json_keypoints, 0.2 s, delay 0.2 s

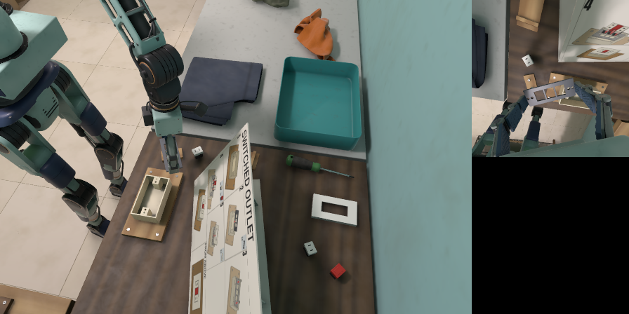R 526 -102 923, -11 -6 -99, 52 -85 -1, 109. Base. Camera 823 -512 1601, -15 53 -83, 97 26 -1
{"arm": {"points": [538.7, -95.2, 1041.6, 491.9, -47.5, 923.0, 559.3, -157.1, 922.1]}, "base": [0.0, 0.0, 0.000]}

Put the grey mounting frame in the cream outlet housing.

{"arm": {"points": [521.4, -179.8, 1037.4, 492.1, -124.5, 918.8, 515.2, -242.2, 918.8]}}
